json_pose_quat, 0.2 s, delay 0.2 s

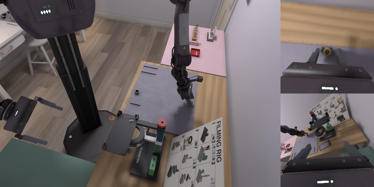R 382 -163 291, 50 71 -50, 60 -70 -39, 110. L 412 515 43, 36 34 -87, 69 -72 0, 52. Base. Camera 807 -78 833, -56 35 -75, 50 86 3
{"right": {"position": [0.382, -0.163, 0.291], "rotation": [0.328, -0.840, -0.210, -0.379], "gripper": 0.110}, "left": {"position": [0.412, 0.515, 0.043], "rotation": [0.095, -0.897, -0.359, -0.240], "gripper": 0.052}, "base": [0.000, 0.000, 0.000]}

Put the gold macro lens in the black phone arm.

{"right": {"position": [0.381, -0.163, 0.291]}, "left": {"position": [0.415, 0.518, 0.036]}}
